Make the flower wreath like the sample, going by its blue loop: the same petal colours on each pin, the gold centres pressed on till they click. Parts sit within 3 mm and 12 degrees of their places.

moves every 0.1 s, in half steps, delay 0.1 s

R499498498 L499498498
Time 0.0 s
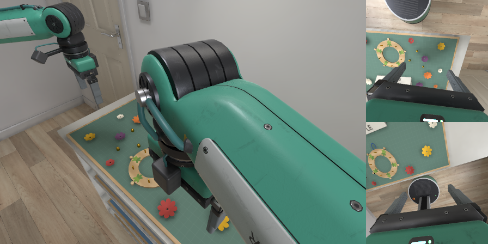C541 R502576291500600499570500428110e544535209 L426584381500600500431500573110e334541387

B504502500
B515509501
R500500500 B529517503
B539523504
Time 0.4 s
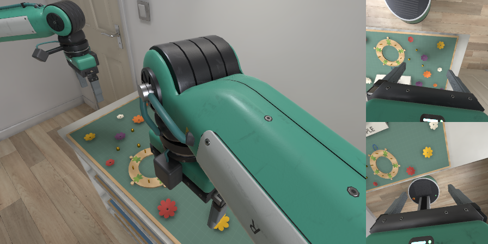C541 R503576294500600500570500428110e545535212 L427583384500600500431500572110e335541390

B543525504
B541523503
B532518502
B518510502
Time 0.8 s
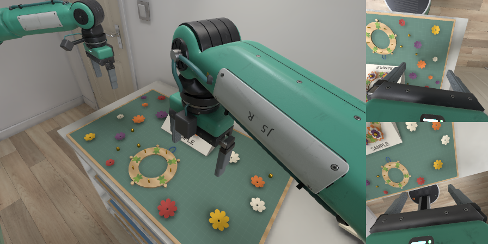C541 R508577318500600499571499429110e551535233 L432585407500600499430500572110e339541408

hold
hold
hold
hold
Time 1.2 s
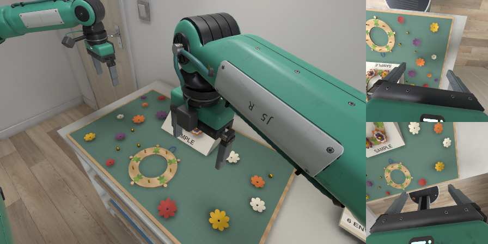C541 R508576318500600500571500429110e552535238 L431583407500600500430500572110e339541413

hold
hold
hold
hold
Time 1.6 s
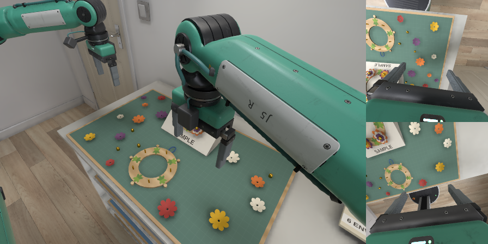C541 R509576320500600499571500429110e552535238 L432584409500600499430500571110e339541413

hold
L501498497
R503502498500500500460
R518516498500500500460 L499498498
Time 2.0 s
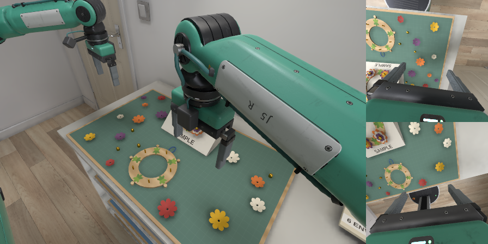C541 R509576320500600499571500429109e552535238 L432584409500600500430500571110e340541413

R535534498500502500460
R557554498500506500479
R573568496500508500500
R581576495500508500500
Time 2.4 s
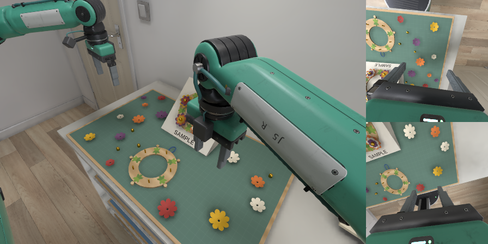C541 R518585320499600499569500427056e553539235 L432584409500600500430500571110e339541413

R581576495502510499500
R580576496502510499500e503532476
R581576498502510499500
R581576498502512499500
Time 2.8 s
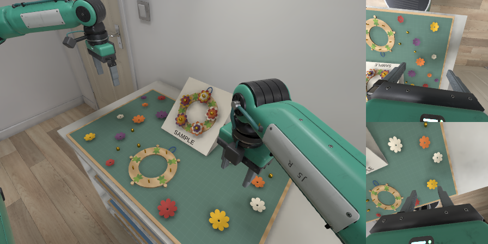C541 R535602320499600499564500423056e555548229 L432584409500600500430500571110e339541413

R578578497499512498500
R572580499499510498500
R564580498502508499500
R547574497502506499500
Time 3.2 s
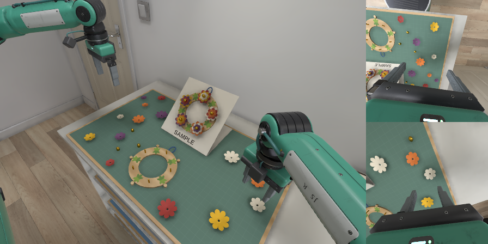C541 R553622320499600499556500417056e555557226 L432584409500600500430500571110e339541413

R530564499502506499500
R513548501
R502534499
R497516499
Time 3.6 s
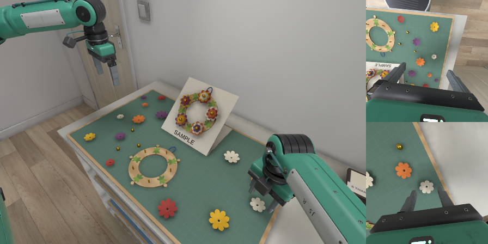C541 R558633320499600500554500416056e555562227 L432584409500600500430500571110e339541413

hold
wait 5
R498496497
hold
hold
